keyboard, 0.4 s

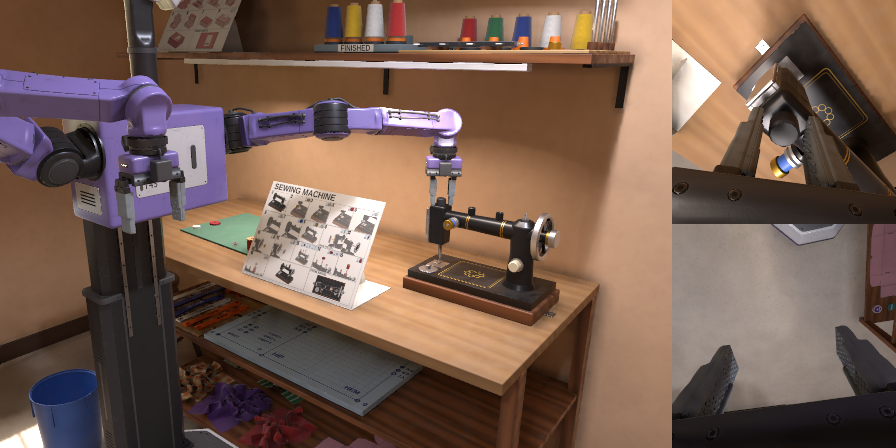R -331 291 987, 0 100 0, 63 0 78, 94. L 301 392 1542, 0 100 0, 100 0 -5, 39. Base. Camera 1445, 0 29 96, 100 -1 0

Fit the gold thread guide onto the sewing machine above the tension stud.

L> a18 r27 w19 q4
